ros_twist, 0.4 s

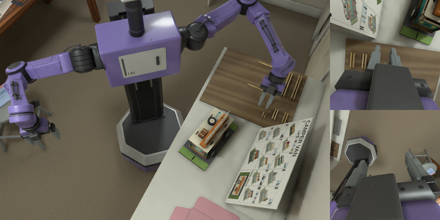R 329 -460 231, 0 0 -100, 0 -100 0, 94. L 362 499 149, 36 -31 -88, -68 -73 -2, 24. Base. Camera 918 -74 1298, -48 10 -87, 24 97 -3

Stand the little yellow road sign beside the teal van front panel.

right_twist: {linear: {x: 0.000, y: 0.000, z: 0.000}, angular: {x: 0.00, y: 0.00, z: 0.00}}
right_gripper: {position: 0.094}
left_twist: {linear: {x: -0.026, y: 0.074, z: -0.062}, angular: {x: -0.09, y: -0.08, z: 0.03}}
left_gripper: {position: 0.024}
cmd_vel: {linear: {x: 0.000, y: 0.000}, angular: {z: 0.000}}
